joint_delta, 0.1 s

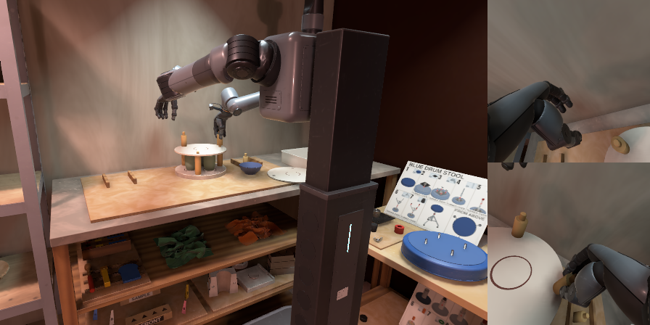R joints 72 31 -86 89 37 -73 95, 644 16 987, 3 -1 -100, 99 -16 3, 19, tips 16 28 123, 25 63 125, 6 65 125, -14 58 121. L joints 62 40 -52 70 38 -72 60, 768 229 1075, 2 1 -100, -94 -34 -2, 49, tips 17 -14 123, 27 -80 124, 6 -79 124, -16 -80 121. Torso joints 757. Base. Camera -695 681 1240, 83 -50 -25, -51 -86 2

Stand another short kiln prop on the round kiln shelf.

R496496498493496505501485t503518494i499488496m500493498r500500500 L500499500498500501500500t500500500i500500500m500500500r500500500 B500500500
